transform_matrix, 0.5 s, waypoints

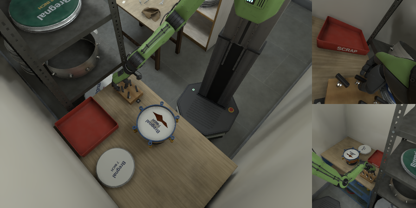R 516 -431 70, 2 3 -100, 70 -71 -1, 22, tips 15 29 124, 24 66 126, 6 65 125, -10 40 62. Base. Camera 944 79 1116, -38 -25 -89, -55 84 0
matrix: 0.715 0.699 0.018 0.516 0.699 -0.715 0.030 -0.431 0.034 -0.009 -0.999 0.070; gripper: 0.022; thumb: 0.015 0.029 0.124; index: 0.024 0.066 0.126; middle: 0.006 0.065 0.125; ring: -0.010 0.040 0.062
base: 0.000 0.000 0.000

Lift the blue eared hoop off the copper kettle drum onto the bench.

matrix: 0.738 0.675 0.003 0.519 0.675 -0.738 0.004 -0.431 0.005 -0.001 -1.000 0.127; thumb: 0.015 0.028 0.124; ring: -0.010 0.040 0.065
